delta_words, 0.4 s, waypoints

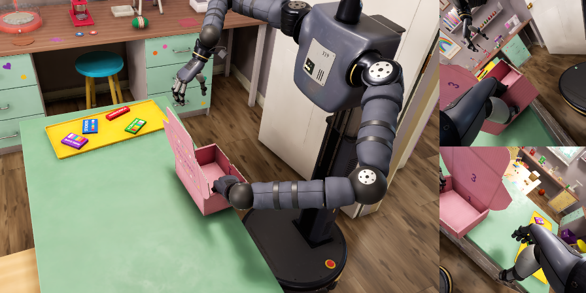R -39 815 1233, 13 99 -3, -80 9 -59, 80, tips 15 -1 124, 21 94 125, 4 94 125, -13 95 122, -28 94 107. L 98 954 874, -5 98 20, 23 20 -95, 3, tips 16 -38 123, 22 -58 125, 4 -54 125, -12 -51 121, -27 -53 110. Base. Camera 1853, 5 64 76, 100 -7 0

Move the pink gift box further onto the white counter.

R left 2 up 1 away 6 cw 3 tipright 1t500500500i500500500m500500500r500500500l500501500 L right 0 tipaway 0 close 3t501464480i498523488m501512493r501506497l500500500 B500500500
